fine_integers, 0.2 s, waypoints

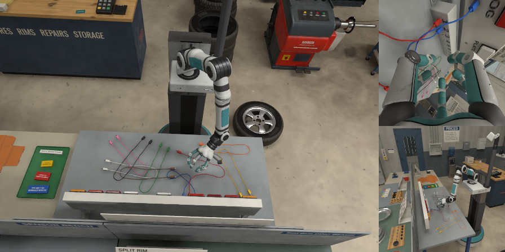R 593 65 1021, 57 -58 -58, -10 -75 66, 50, tips 0 -33 146, 31 -10 146, 19 26 146, -19 27 146, -32 -10 146. Base. Camera 1206 5 2393, -55 1 -84, -3 100 4
59275,6482,102114,22956,1597,7670,4960,0,-3310,14627,3086,-1012,14646,1913,2628,14624,-1903,2670,14633,-3157,-989,14646,0,0,0

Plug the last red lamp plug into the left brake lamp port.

56816,5566,101210,22827,-183,6784,4982,0,-3313,14580,3080,-1001,14626,1930,2660,14636,-1851,2616,14655,-3163,-999,14641,-6,-5,0
